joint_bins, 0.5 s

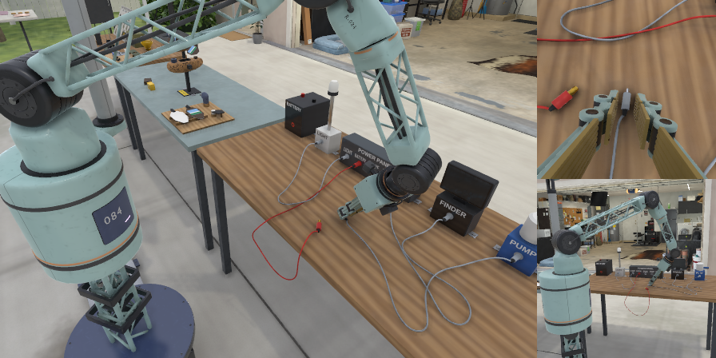R joints -14 65 88 -143 -55 29, 728 346 42, -42 41 -81, 70 71 0, 26. Torso joints 248. Base. Camera 775 -515 742, -28 77 -57, 94 35 0

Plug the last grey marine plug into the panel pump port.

127 131 128 129 130 127 37 128 128 128 128
